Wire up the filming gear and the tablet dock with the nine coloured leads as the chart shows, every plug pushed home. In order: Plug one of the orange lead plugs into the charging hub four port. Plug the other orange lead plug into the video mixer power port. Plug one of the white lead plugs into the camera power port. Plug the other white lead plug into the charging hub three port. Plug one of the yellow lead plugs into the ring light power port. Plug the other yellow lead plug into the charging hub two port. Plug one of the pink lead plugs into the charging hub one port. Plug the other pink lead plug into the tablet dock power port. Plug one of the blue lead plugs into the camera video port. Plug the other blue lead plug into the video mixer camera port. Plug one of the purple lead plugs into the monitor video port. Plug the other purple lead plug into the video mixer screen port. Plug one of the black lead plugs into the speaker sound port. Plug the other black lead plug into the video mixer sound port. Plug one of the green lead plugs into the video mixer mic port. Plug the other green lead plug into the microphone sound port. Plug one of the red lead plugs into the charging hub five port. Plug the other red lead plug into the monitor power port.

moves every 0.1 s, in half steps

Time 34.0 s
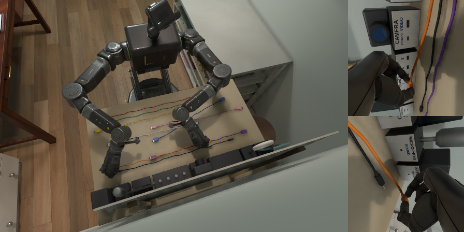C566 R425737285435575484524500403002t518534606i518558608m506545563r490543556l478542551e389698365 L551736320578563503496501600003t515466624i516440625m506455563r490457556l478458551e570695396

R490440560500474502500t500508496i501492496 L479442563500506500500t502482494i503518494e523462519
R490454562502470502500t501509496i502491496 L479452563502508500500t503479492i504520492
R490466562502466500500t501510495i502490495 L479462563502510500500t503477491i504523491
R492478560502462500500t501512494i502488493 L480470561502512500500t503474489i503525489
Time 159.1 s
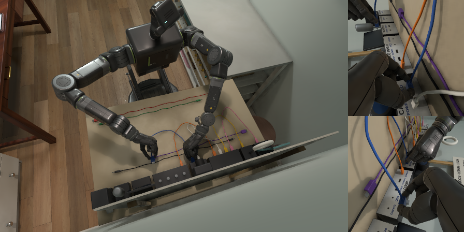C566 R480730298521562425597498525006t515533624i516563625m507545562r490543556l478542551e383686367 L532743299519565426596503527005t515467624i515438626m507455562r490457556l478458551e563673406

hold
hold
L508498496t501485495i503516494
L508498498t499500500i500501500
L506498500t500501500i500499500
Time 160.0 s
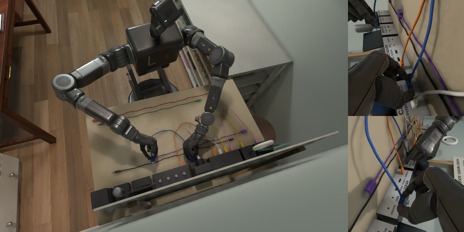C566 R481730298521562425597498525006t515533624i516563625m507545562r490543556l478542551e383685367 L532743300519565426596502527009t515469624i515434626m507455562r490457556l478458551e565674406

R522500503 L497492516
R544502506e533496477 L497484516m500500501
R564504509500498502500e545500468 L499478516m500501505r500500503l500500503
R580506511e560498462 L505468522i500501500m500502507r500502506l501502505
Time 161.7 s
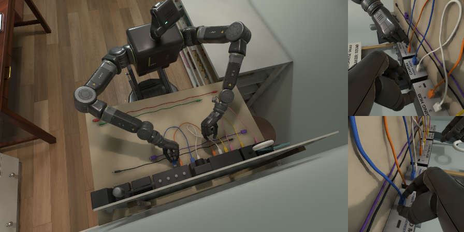C566 R508743297521563425597499526006t515532624i515563626m507545563r490543556l478542551e406689354 L555727321521563425596500528012t515472624i515434625m506457574r490460566l479461559e584658430

R500498500500498502500
R500498498500496502500
R502496494500496502500
R502496492500496502500
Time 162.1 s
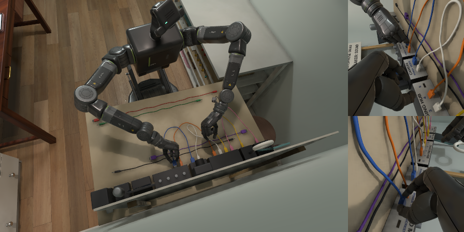C566 R508743296522563426596500528006t515532624i515563626m507545563r490543556l478542551e407687354 L555727321521563425596500528012t515472624i515434625m506457574r490460566l479461559e584658430

R502496494500498502500e508498498
R500496494e504512496
R500498494
R500500494500498500500
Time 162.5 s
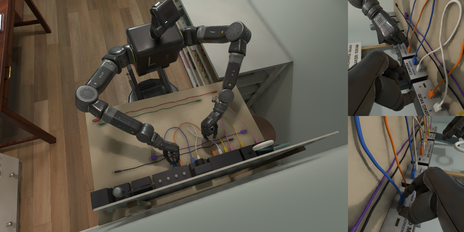C566 R508742294522564426596501529006t516533624i515563626m507545563r490543556l478542551e408687354 L555727322521563425596500528012t515472624i515434625m506457574r490460566l479461559e584658430

R500498494t500513496i502486496
Rt500515495i503483494
Rt500518494i503481493 L500498502
Rt501520493i504479492
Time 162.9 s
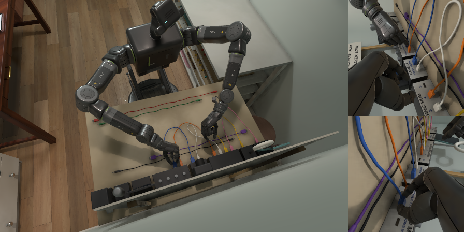C566 R508742294523564426595501530006t516533624i515562625m507545563r490543556l478542551e408687354 L555727322521563425596500528012t515472624i515434625m506457574r490460566l479461559e584658429

Rt501523491i504477491
Rt501524490i504476490
Rt501526490i504474489
R502498494t501527489i505473488
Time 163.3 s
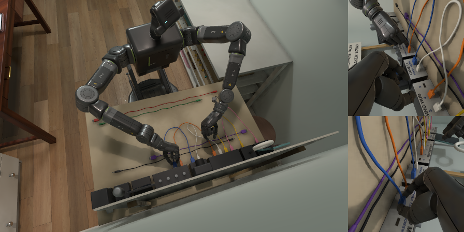C566 R508742293523564426595501530005t516533624i515562625m507545563r490543556l478542551e408688354 L555727322521563425596500528012t515472624i515434625m506457574r490460566l479461559e584658429

R502498490500502500500t502527489
R502498488500504500500i505472487
R502498488498506500500
R502498488
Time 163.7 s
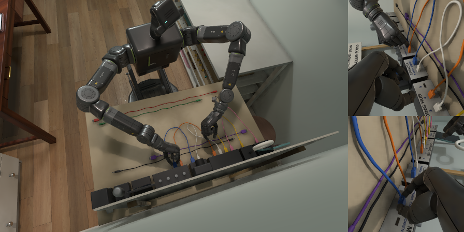C566 R509742293521564426596501528005t517533624i517561625m507545563r490543556l478542551e410687353 L555727322521563425596500528012t515472624i515434625m506457574r490460566l479461559e584658429

R500500488496504500500
R499500486496502500500
R497500486496498498500
R496500488498494500500
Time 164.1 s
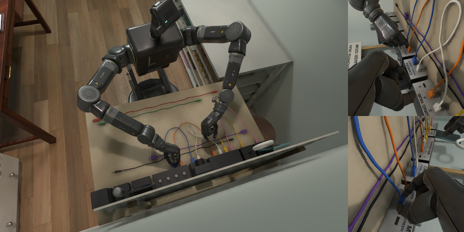C566 R509742292521563425596501528005t517533624i517561625m507545563r490543556l478542551e410687353 L555727322521563425596500528012t515472624i515434625m506457574r490460566l479461559e584659429

R496498488500494500500
R499498486504498502500
R501498486506504502500
R502498488502508500500
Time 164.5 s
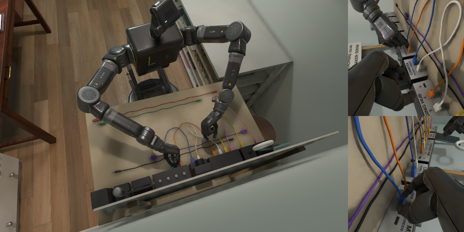C566 R509742291522565428595501530005t518533624i517561625m507545563r490543556l478542551e410689353 L555727322521563425596500528012t515472624i515434625m506457574r490460566l479461559e584659429

R502500488496510500500t499527488i504473488
R501500486
R499500486494500498500t501527489
R499500486
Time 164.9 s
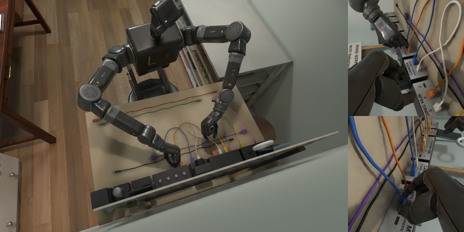C566 R509742291520564426596501527005t518533624i516561625m507545563r490543556l478542551e412686353 L555727322521563425596500528012t515472624i515434625m506457574r490460566l479461559e584659429

hold
hold
Rt500521492i503479492 Lt500503500i500497500
R500500490t500507498i501493498 L500498500
R500498494t500499500i500501500
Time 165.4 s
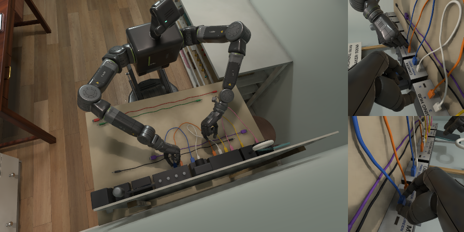C566 R509742291521563426596501528006t518532624i515561625m507545563r490543556l478542551e411686353 L555727322521563425596500528015t515474624i515432625m506457574r490460566l479461559e584659429

R500498498500500500500t500499500i500501500e498512498
R500498506t499498500i500501500e494516498
R498498512i500501500e492512500
R497496516t500499500e494508500 Lt500500501
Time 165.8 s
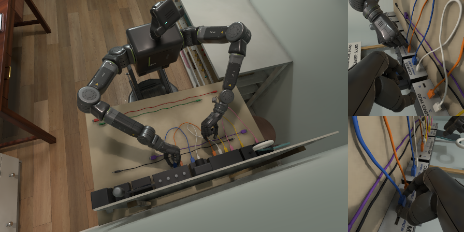C566 R509743291521564426596501528010t518530624i515564625m507545563r490543556l478542551e410688353 L555727321521563425596500528016t515475624i515431625m506457574r490460566l479461559e584658429

R497494516
R497494516
R497490516
R497480514m500500502r500499501l500499501
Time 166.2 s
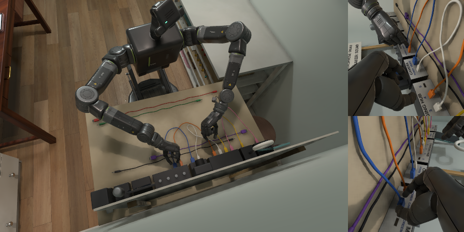C566 R509741294521563426596501528010t518529624i515564625m507545563r490543556l478542551e408688354 L555727321521563425596500528016t515475625i515431625m506457574r490460566l479461559e584658430

R495474514500504500500t499499500i500501500m500501504r500499502l501498505
R493472514500510500500t498499500m500500505r500498506l501499503
R491474516500516500500m500498508r500499504l501498505
R489476518500524500500t498499500m500498506r501497504l500500503
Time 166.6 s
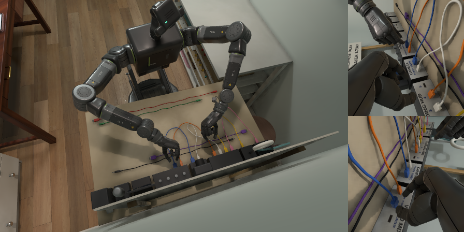C566 R507736297516563424598501522011t516529624i515565625m507545568r490541560l478540555e406686355 L555727322521563425596500528016t515475625i515431625m506457574r490460566l479461559e584658430

R485480519500532502500m500500503r500499505
R483480517498536500500m499500502l500500502
R483480515498538500500m499500502
R483486513500538500500
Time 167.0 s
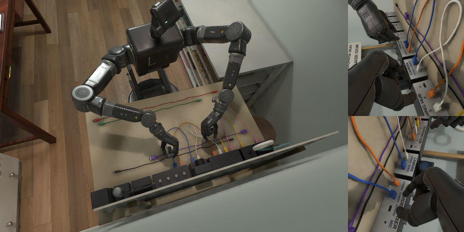C566 R503733300497563423600501497011t515528624i516565625m506543573r490540565l478540558e405688355 L555727322521563425596500528016t515475625i515431625m506457574r490460566l479461559e584658430

R486490511500538500500r500501501l501500501e526492493
R486494507500538500500m500500501
R486494503498538500500
R486496501498538500500l500499501
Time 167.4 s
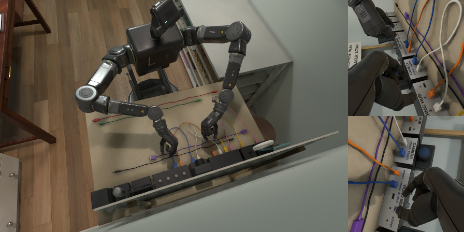C566 R499731301476563426595500469011t515528624i516565625m506543574r490540566l479540559e410687353 L555727322521563425596500528016t515475625i515431625m506457574r490460566l479461559e584658430

R486498501500538502500
R488498502500538502500
R488496500500538500500
R486496499498538500500e544494494
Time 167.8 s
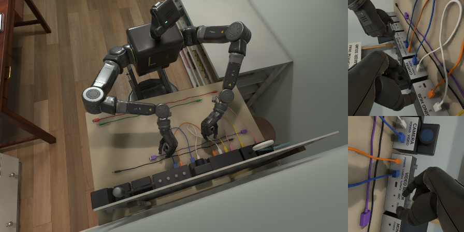C566 R495731301457563436583501444011t515528624i516565625m506543574r490540566l478539560e418687352 L555727322521563425596500528016t515475625i515431625m506457574r490460566l479461559e584658430

R484498499498538502500e544492496
R486498499498536502500e544496496
R486502499500536500500e542502496
R484508499500538500500e542506496
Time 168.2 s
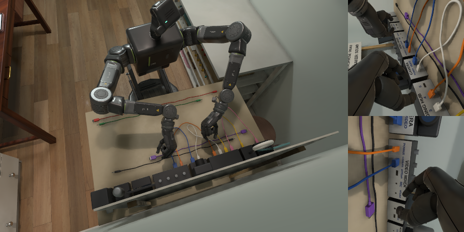C566 R491732301441563450565500424011t515528624i516565625m506543574r490540566l478539560e427686351 L555727322521563425596500528016t515475625i515431625m506457574r490460566l479461559e584658430

R484510499500538500500e546500498
R482514503500538500500e540500500
R482516503498536500500
R484516503500532502500
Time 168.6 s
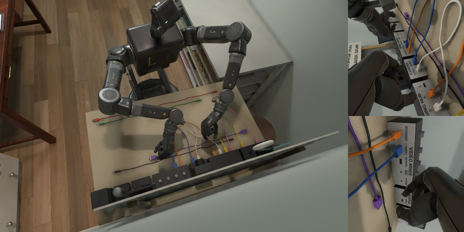C566 R487735301430563467542500409011t515528624i516565625m506543574r490540566l478539560e434686350 L555727322521563425596500528016t515475625i515431625m506457574r490460566l479461559e584658430

R486516503500528502500
R490508502500522500500
R494504502500514500500
hold
